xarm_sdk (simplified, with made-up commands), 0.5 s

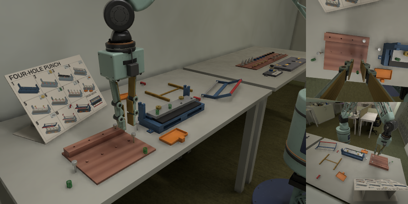R 752 -476 111, -2 1 -100, -100 2 2, 29. Base. Camera 1210 103 486, -66 -65 -39, -70 71 0
arm.set_servo_cartesian([751.9, -475.6, 111.1, 178.6, 0.5, -91.0])
arm.set_gripper_position(140)
base.move(0.0, 0.0, 0.0)

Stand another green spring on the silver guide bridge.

arm.set_servo_cartesian([905.6, -455.4, 101.9, 180.1, 0.0, -90.0])
